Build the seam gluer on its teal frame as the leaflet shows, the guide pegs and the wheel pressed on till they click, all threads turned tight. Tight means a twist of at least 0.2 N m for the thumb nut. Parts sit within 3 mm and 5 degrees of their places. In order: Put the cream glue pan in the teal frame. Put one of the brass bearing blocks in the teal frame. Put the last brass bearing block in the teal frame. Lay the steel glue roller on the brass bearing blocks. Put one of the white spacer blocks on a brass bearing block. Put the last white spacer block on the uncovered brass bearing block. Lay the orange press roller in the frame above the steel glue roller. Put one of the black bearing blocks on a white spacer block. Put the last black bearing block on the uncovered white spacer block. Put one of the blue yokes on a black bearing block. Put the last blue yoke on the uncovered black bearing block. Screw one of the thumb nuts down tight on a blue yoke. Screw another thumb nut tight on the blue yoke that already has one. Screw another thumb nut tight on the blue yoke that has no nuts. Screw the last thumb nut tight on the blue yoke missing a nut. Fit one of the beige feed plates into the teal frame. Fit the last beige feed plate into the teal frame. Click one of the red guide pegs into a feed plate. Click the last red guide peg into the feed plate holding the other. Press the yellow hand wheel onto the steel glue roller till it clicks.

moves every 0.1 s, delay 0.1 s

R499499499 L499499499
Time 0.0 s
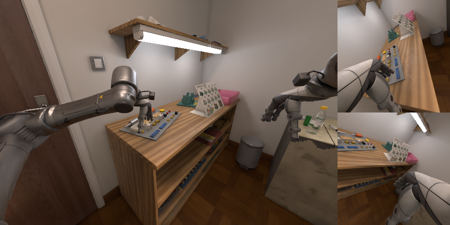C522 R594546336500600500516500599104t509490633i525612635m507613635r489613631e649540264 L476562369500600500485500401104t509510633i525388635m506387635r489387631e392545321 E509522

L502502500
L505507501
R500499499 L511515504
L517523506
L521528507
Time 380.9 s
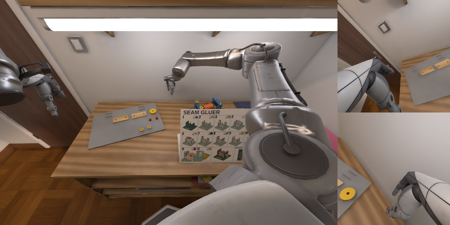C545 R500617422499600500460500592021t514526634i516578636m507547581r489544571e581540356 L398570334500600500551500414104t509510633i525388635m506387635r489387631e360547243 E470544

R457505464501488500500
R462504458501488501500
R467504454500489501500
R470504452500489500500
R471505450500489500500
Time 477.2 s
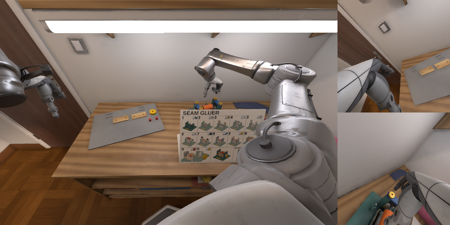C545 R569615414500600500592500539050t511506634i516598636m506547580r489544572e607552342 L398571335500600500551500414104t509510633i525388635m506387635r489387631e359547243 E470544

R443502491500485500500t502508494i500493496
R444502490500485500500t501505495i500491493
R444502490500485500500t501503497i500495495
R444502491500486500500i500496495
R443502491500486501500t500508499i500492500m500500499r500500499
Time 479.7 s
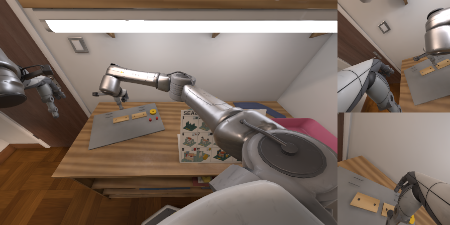C545 R423624392501600500485501599034t514516625i516586627m507547580r489544571e514565353 L398572334500600500551500414104t509510633i525388635m506387635r489387631e360547243 E470544

R454524493501488502500
R461534494500490502500
R474543496500492501500
R485545497501495501500
R495537499
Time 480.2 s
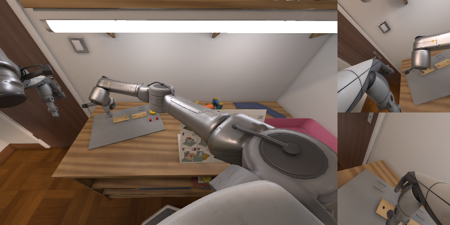C545 R405640390502600499469501595034t514516625i516586627m507547580r489544571e497570343 L398572334500600500551500414104t509510633i525388635m506387635r489387631e360547243 E470544

R500525499
R502512500
hold
hold
R503499499
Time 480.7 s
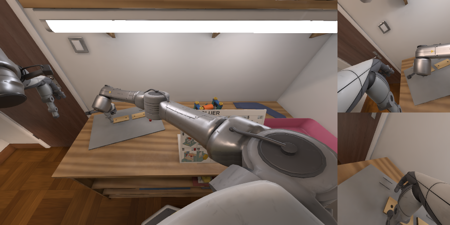C545 R404650390500600500469500595034t514516625i516586627m507547580r489544571e493575338 L398572334500600500550500414104t509510633i525388635m506387635r489387631e360547243 E470544

hold
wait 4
R504499500
hold
hold
hold
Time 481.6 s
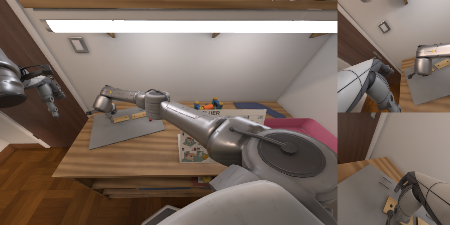C545 R404650390500600500469500595034t514516625i516586627m507547580r489544571e493575338 L398572334500600500551500414104t509510633i525388635m506387635r489387631e360547243 E470544

R503504499
R503511499500499501500
R503517498
R503518499
R503516499
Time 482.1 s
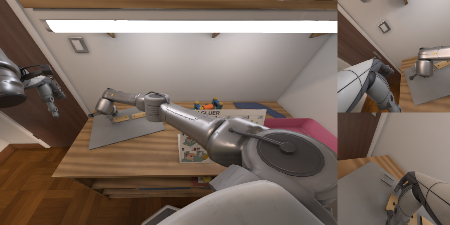C545 R404655390500600500468500595034t514516625i516586627m507547580r489544571e493577337 L398572334500600500551500414104t509510633i525388635m506387635r489387631e360547243 E470544

R503512499
hold
Rt500500501
R502506498i500500501
hold
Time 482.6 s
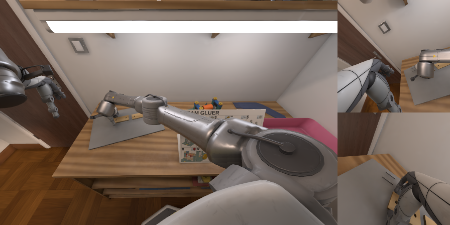C545 R404658391499600500468499595034t514516624i516586626m507547580r489544571e490579335 L398572335500600500551500414104t509510633i525388635m506387635r489387631e360547244 E470544

Rt500502499i500498499
Rt501505498i500494498
hold
R503505498i501493499
hold
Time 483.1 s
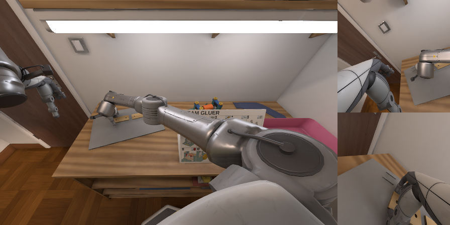C545 R404659391499600501468499595031t514518622i516584624m507547580r489544571e490579335 L398572335500600500551500414104t509510633i525388635m506387635r489387631e360547243 E470544

Ri501494500
Rt501504500
Rt500500501i500499500
Rt500508500i501491498m500500498r500500499
Rt501516497i503483495m500500496r500500497
Rt502522496i504478493
Rt501522496m500500497r500500497
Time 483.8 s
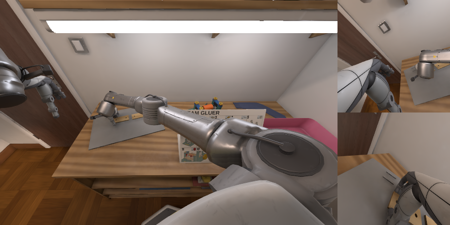C545 R404659391500600500468500595027t515520622i517580622m507547577r489544569e490579335 L398571334500600500551500414104t509510633i525388635m506387635r489387631e360547243 E470544

Rt502522495i503480494m500500497r500500497
Rt502522495m500500497r500500497
Rt502522495m500500497r500500497
Rt502522496m500500497r500501497
Rt502522496m500500497r500501497
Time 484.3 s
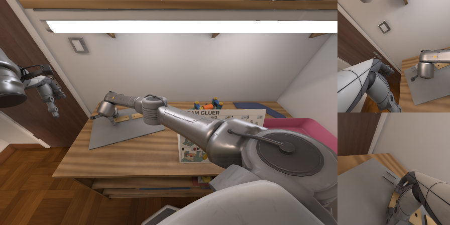C545 R404659391499600500468500595027t515521621i517580622m507547573r489544564e490579335 L398571335500600500551500414104t509510633i525388635m506387635r489387631e360547243 E470544

R502501499t502522496m500500497r500501497
R502494499t502521496m500501497r500501498
R503484499t502522495
R507467500t502521495m500501498r500502499
R512453500t502521494i503480493
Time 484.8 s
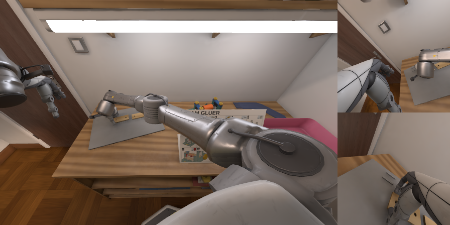C545 R405655390500600500468500595026t515522622i517579623m507548568r489545561e495577338 L398572334500600500551500414104t509510633i525388635m506387635r489387631e360547243 E470544

R524449502t502521494
R535453503499500500500t502521494
R546463506t502521494
R553473507t502521494
R558482508498501500500t502521494
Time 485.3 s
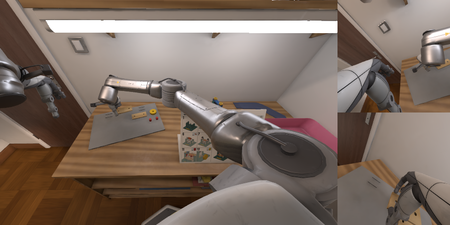C545 R418635392499600501468499595026t515522622i518579623m507548567r489547560e513569352 L398571334500600500550500414104t509510633i525388635m506387635r489387631e360547243 E470544

R559486508t502521494
R559488509t502521494
R559489508498500499500t502521494
R559488508t502520494e552494505
R559489508t502520494e554496501
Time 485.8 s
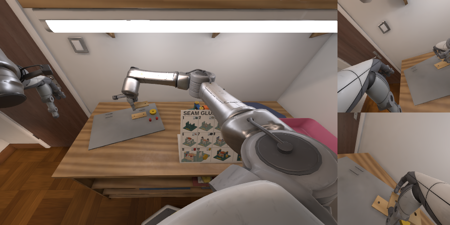C545 R450627397499600499469501595026t515522622i518579623m507548567r489547560e548563360 L398571334500600500550500414104t509510633i525388635m506387635r489387631e360547243 E470544

R558488508t502521494e553494498
R559488508t502521494e550488496
R558488508498501500500t502521494e550488493
R558489508t502521494
R558489507t502521494
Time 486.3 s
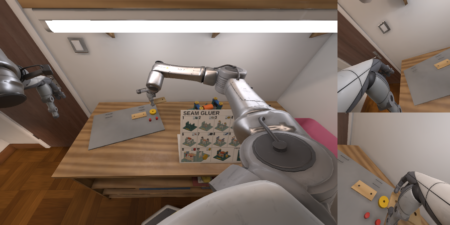C545 R476622401499600498469502595026t515522622i518579623m507548567r489547560e571559359 L398571334500600500550500414104t509510633i525388635m506387635r489387631e359547243 E470544

R558488508t503521494
R557488508t503521494
R557489507
R557488507499501500500
R557488507498501500500
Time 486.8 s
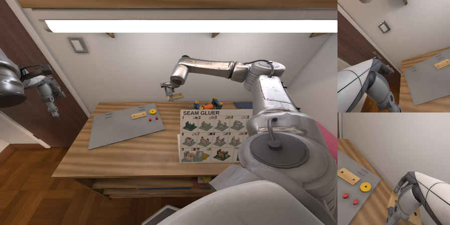C545 R509616406499600497469502595026t515522622i518580623m507548567r489547560e600549347 L398571334500600500550500414104t509510633i525388635m506387635r489387631e359547243 E470544

R557489508
R556490508
R556492507
R556497507499500500500
R551512506
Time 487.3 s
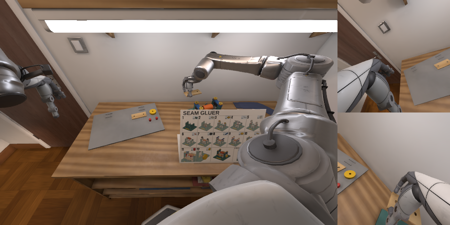C545 R539612410498600495470504595026t515522622i518580623m507548567r489547560e616540335 L398571334500600500550500414104t509510633i525388635m506387635r489387631e359547243 E470544

R544527506
R530541504
R516546501
R505538499
R501525498
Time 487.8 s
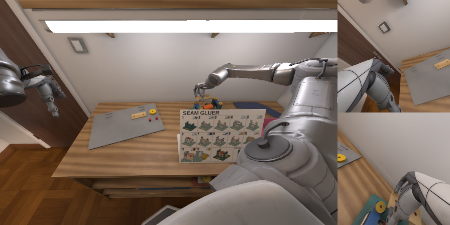C545 R555630413498600494470505595026t515522622i518580623m507548567r489547560e618546332 L398571335500600500551500414104t509510633i525388635m506387635r489387631e359547243 E470544

R499512498
hold
hold
hold
hold
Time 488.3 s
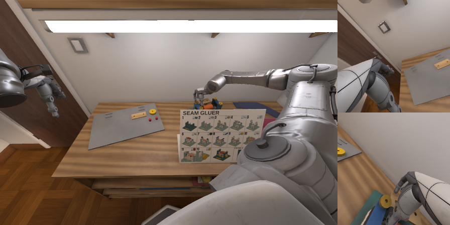C545 R555634413498600494470505595026t515522622i518580623m507548567r489547560e618548333 L398571334500600500551500414104t509510633i525388635m506387635r489387631e359547243 E470544

hold
hold
R498498498
R497498498
hold
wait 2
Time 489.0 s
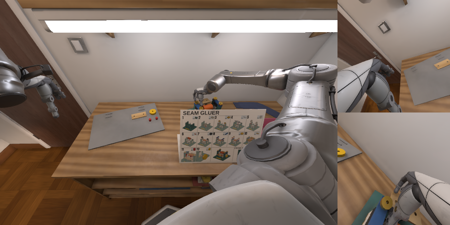C545 R555634413498600494470505595026t515522622i518580623m507548567r489547560e618548333 L398571334500600500551500414104t509510633i525388635m506387635r489387631e359547243 E470544

R501502499500501501500
R503505499
R502506499499501501500
R500504499498501500500
R499504499497500499500
R499504499496500498500
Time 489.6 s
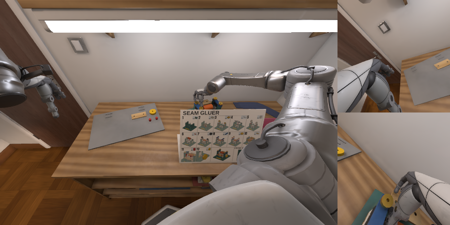C545 R555637413497600493472506596026t515522622i518580623m507548567r489547560e617549333 L398571334500600500551500414104t509510633i525388635m506387635r489387631e359547243 E470544

hold
R499500499
hold
hold
R500500499499500500500
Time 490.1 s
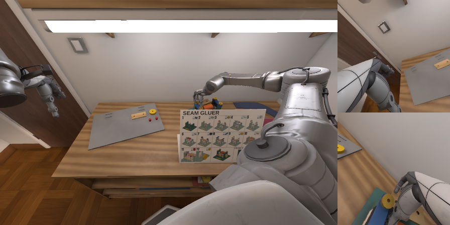C545 R555638413499599489472510595026t515522622i518580623m507548567r489547560e616551335 L398571334500600500551500414104t509510633i525388635m506387635r489387631e359547243 E470544

R500501499
R499501499499500499500
R499501498499500499500
Rt505521494i502480493
Rt506521494
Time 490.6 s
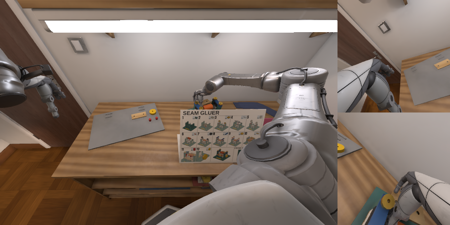C545 R555639413499599487472512595026t515522622i518580623m507548567r489547560e616552335 L398571334500600500551500414104t509510633i525388635m506387635r489387631e359547243 E470544

Rt505521494
Rt506520494
R500498499t505520494
R500494498504500501500t505520494
R500490497507500502500t505520494
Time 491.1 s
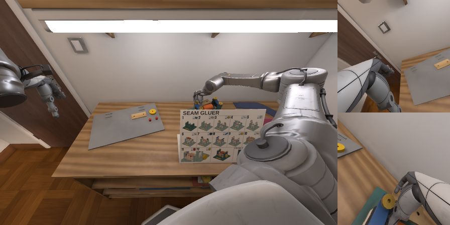C545 R555639413499599486472513595026t515522622i517580624m507548567r489547560e616552335 L398571334500600500551500414104t509510633i525388635m506387635r489387631e359547243 E470544

R500488497506500502500t505520494
R500490498t505520494
R500494499501500501500t505520494
Rt505520494
Rt505520494
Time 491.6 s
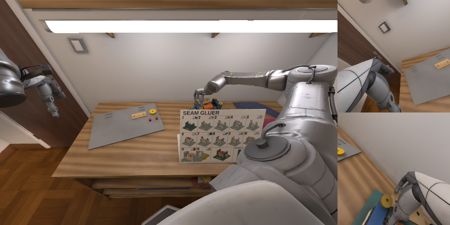C545 R555636413497600494471505596026t515522622i517580624m507548567r489547560e618548333 L398571334500600500551500414104t509510633i525388635m506387635r489387631e359547243 E470544

Rt505520494
Rt505520494
Rt505520494
Rt505520494
Rt505520494
R500498498500500501500t505520494
R501499498498499507500t505520494
R502499498496498513500t505520494
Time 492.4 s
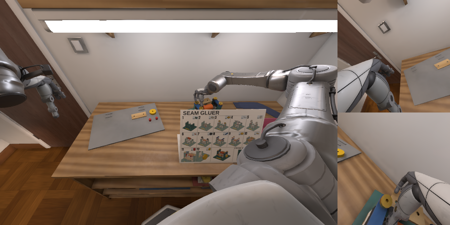C545 R555635413495600493471505596026t515522622i517580624m507548567r489547560e618548333 L398571334500600500551500414104t509510633i525388635m506387635r489387631e359547243 E470544

R503500499497498510500t505520494
R502502500498499504500
R501502500498500501500
R501503500498500500500
R500502500
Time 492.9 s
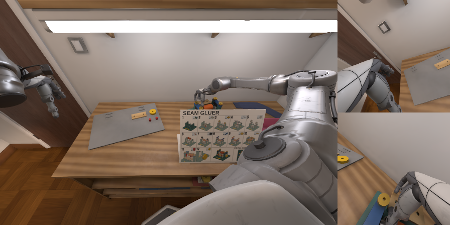C545 R556636413484598487469508595026t515522622i517580624m507548567r489547560e620552331 L398571335500600500551500414104t509510633i525388635m506387635r489387631e359547243 E470544

R499501500
R498501498
R499500496
R500500495
R502499496
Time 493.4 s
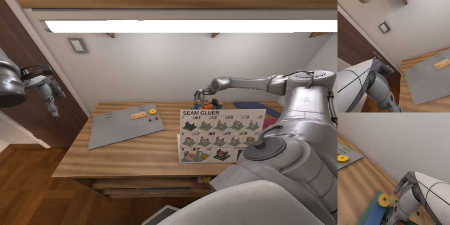C545 R555637412485598487468508595026t515522622i517580624m507548567r489547560e620552331 L398571335500600500551500414104t509510633i525388635m506387635r489387631e359547243 E470544

R502499499
hold
R500501501499500499500
R499502500498500499500
hold
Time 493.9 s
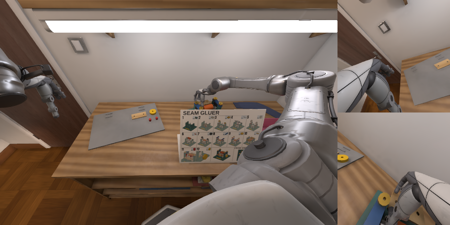C545 R556637413485598485469510595026t515522622i517580624m507548567r489547560e619553332 L398571335500600500551500414104t509510633i525388635m506387635r489387631e359547243 E470544

hold
hold
R500501498499500500500
R500502499
R500502499499499500500
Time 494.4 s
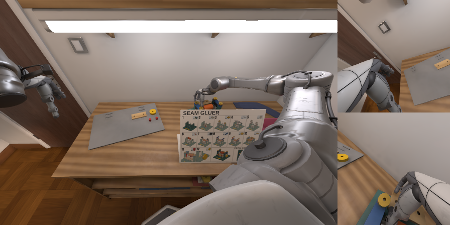C545 R555638413486598484469511594025t515522622i517580624m507548567r489547560e619553333 L398571335500600500551500414104t509510633i525388635m506387635r489387631e359547243 E470544

R500501499499499500500
hold
R500501498500500500500
hold
hold
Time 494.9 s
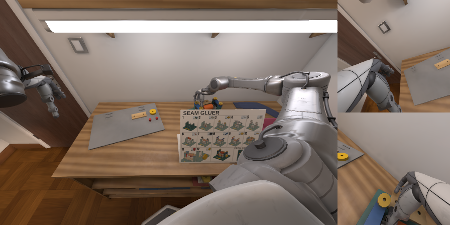C545 R556638413486597482469513594025t515522622i517580624m507548567r489547560e618554333 L398571335500600500551500414104t509510633i525388635m506387635r489387631e359547243 E470544

Rt503515496i502484495
Rt501505499i500494499
Rt500499500i500501500
hold
Rt500498500i500501500
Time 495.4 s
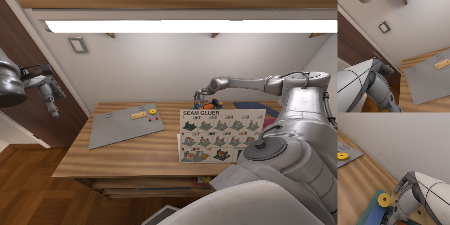C545 R555639413486597482469513594026t515522622i517581624m507548567r489547560e618554333 L398571335500600500551500414104t509510633i525388635m506387635r489387631e359547243 E470544

Ri500502500
Rt499496501i499504501
Rt499494502i500504502
Rt499494503
R501499499t499495502i500501501
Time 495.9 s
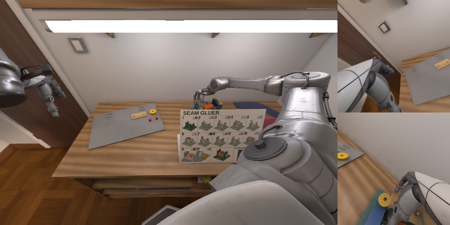C545 R555639413486597482469513594033t514517624i516585626m507548567r489547560e618554333 L398571334500600500551500414104t509510633i525388635m506387635r489387631e359547243 E470544

Rt499496501
hold
hold
Rt500498499
Rt500499499
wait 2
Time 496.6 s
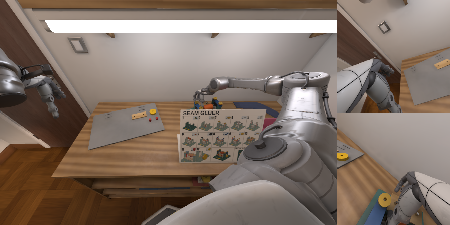C545 R555639413486597482470513594034t514517623i516586626m507548567r489547560e618554333 L398571334500600500551500414104t509510633i525388635m506387635r489387631e359547243 E470544

hold
Rt500499499
hold
hold
Rt500499500
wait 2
R502491500
R503483501t500499500
R503475502502499499500t500500501e501487500
R502471501503499498500m500500501r500499501e501482499
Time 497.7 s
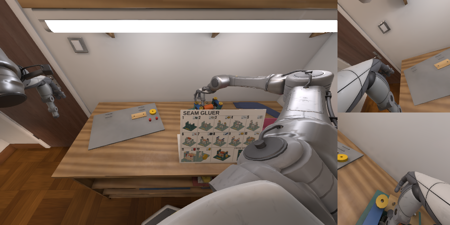C545 R556634414487598483469512594035t514516624i516586626m507548567r489547560e619551332 L398571334500600500551500414104t509510633i525388635m506387635r489387631e359547243 E470544

R499466499506499495500m500499506r500498505
R495462497509499492500m500500507r500497507
R483460494511499492500m500500506r500498507
R470462492510499493500i500499500m500500506r500499506
R458472490506499495500m500499505
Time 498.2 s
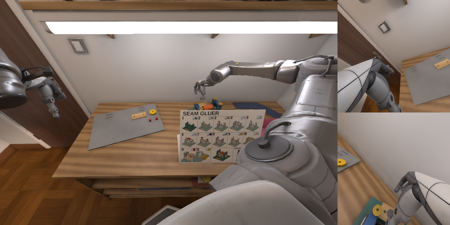C545 R553618413497600497469502595033t514517624i516585626m507548575r489544568e620541331 L398572334500600500551500414104t509510633i525388635m506387635r489387631e359548243 E470544

R452481491m500499504
R451488490m500500502r500500501
R455490491
R465492492
R476494494
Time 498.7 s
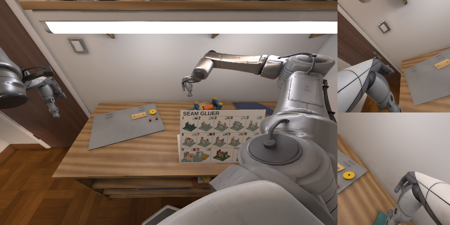C545 R528610409500600500468500595033t514517624i516585626m507547580r489544571e610543340 L398572334500600500551500414104t509510633i525388635m506387635r489387631e359548243 E470544

R489496496
R496498497
hold
hold
hold
R497501499
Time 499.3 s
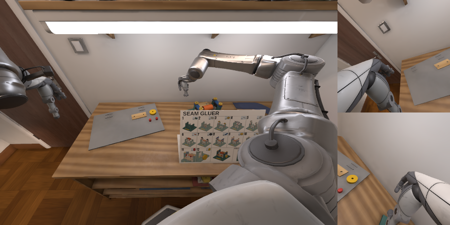C545 R525609408500600500468500595033t514517624i516585626m507547580r489544571e609543341 L398572334500600500551500414104t509510633i525388635m506387635r489387631e359548243 E470544

R489507500498501501500
R478514501497501503500e481509514
R465522502496502504500e470512521
R453528502495502504500e461516526
R443533500494502503500e450518528
